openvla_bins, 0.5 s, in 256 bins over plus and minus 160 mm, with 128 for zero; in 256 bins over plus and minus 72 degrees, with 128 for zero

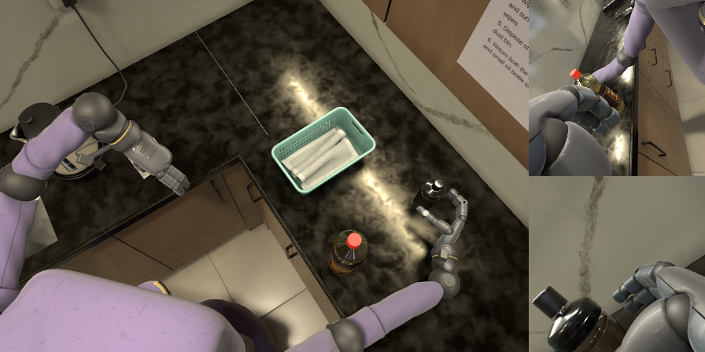R 448 70 1051, -42 -80 42, 90 -42 10, 79, tips 17 -7 105, 26 87 107, 7 87 107. L -219 3 873, 8 38 92, -88 -41 25, 83, tips 17 11 104, 26 -92 107, 7 -92 107. Camera 1108, -8 -38 -92

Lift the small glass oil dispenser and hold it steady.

111 95 156 129 128 128 188 128 135 129 128 121 128 128 121 128 128 128 128 128 128 128 255 128 128 128 128 128 128 128 128 128
